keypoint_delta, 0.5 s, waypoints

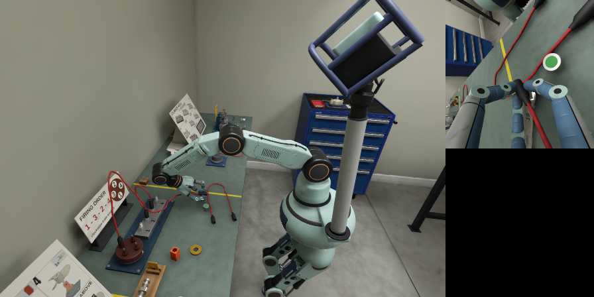R -83 804 947, 69 66 28, -63 75 -21, 13, tips 0 -13 144, 14 8 145, -14 3 144. Base. Camera 857, 1 50 87, 100 -2 0

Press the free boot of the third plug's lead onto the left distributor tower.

R473437426438561487445531495t500511494i479490487m521494489 B500500500
